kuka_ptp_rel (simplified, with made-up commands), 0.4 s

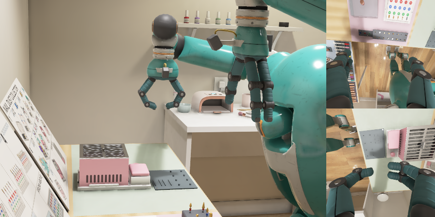R joints 104 67 -56 116 104 -103 81, 426 -163 209, 1 -1 -100, 100 -9 1, 28, tips 0 -23 130, 12 22 130, -12 22 131. L joints 115 94 -56 114 -60 111 -35, 383 302 318, 0 0 -100, 0 -100 0, 126, tips 0 75 145, 12 -74 147, -12 -74 147. Torso joints 419. Base. Camera 746 1070 481, -25 -95 -21, -97 25 4

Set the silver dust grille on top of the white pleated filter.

END
